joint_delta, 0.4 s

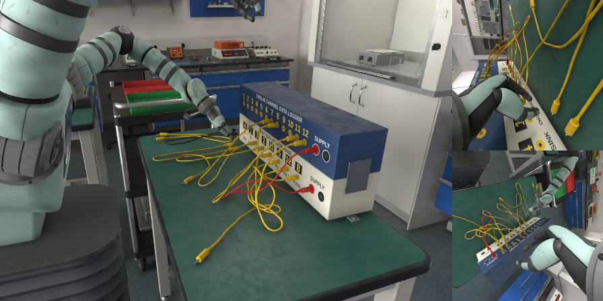R joints 169 50 -127 75 -56 89 91, 504 -97 452, 45 -38 -80, 0 90 -43, 9, tips 13 24 104, 13 54 105, 5 37 63. L joints 112 79 -124 102 -2 16 33, 589 254 59, 64 -2 -76, 4 100 1, 8, tips 12 -25 105, 13 -54 106, 5 -36 62. Torso joints 176. Base. Camera 218 -733 458, 31 87 -39, 94 -34 -1

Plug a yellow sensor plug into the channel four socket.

R500500500500500500500501t500500500i499501500m500500500 L487506504481488526482500t500500500i500500500m500500500 B500500500
